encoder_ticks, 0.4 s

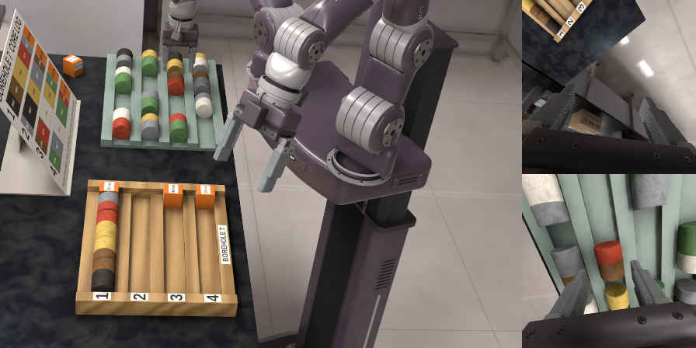R joints 84 51 20 80 0 28 26, 109 -631 941, 0 0 -100, 94 -33 0, 61. L joints 19 -15 14 116 0 42 0, 378 297 1294, 37 13 -92, -32 95 0, 94. Torso joints 847. Base. Camera 922 1259 2080, -42 -70 -58, -89 43 13
3000,2633,2276,2962,2049,2368,2341,61,2265,1874,2206,3373,2050,2523,2045,94,847,0,0,2048

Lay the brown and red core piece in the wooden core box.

2998,2691,2280,2922,2047,2345,2344,61,2264,1874,2206,3373,2049,2524,2046,94,847,0,0,2048
